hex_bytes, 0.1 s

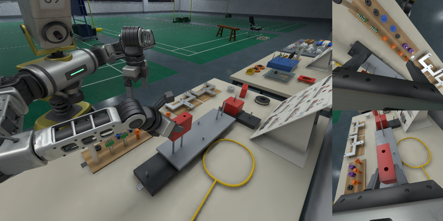R 36 359 404, 57 64 51, 68 -1 -74, 36. L -109 301 538, 0 100 0, 29 0 96, 110. Base. Camera 559, 1 58 81, 100 -1 0

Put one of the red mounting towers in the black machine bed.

7E87F780A8007F97E9FFF800800800800800800000800800800
